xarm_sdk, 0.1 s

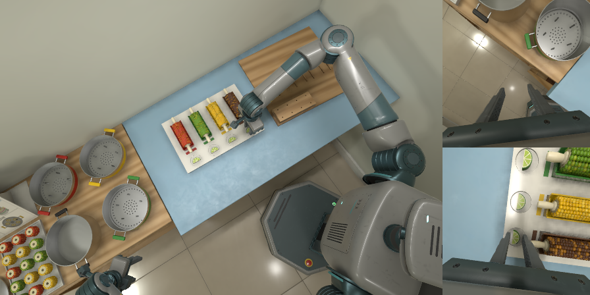R 568 -215 29, -1 0 -100, 85 -53 -1, 32. L 680 502 140, 0 1 -100, 24 -97 0, 62. Base. Camera 443 135 1086, 18 -19 -96, -88 -48 -7
right.set_servo_cartesian([567.9, -215.1, 29.4, -179.7, 0.4, 58.2])
right.set_gripper_position(216)
left.set_servo_cartesian([679.9, 501.9, 140.4, -179.7, -0.1, 13.9])
left.set_gripper_position(413)
base.move(0.0, 0.0, 0.0)

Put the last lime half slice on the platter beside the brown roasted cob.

right.set_servo_cartesian([567.7, -215.3, 37.6, -179.7, 0.4, 58.2])
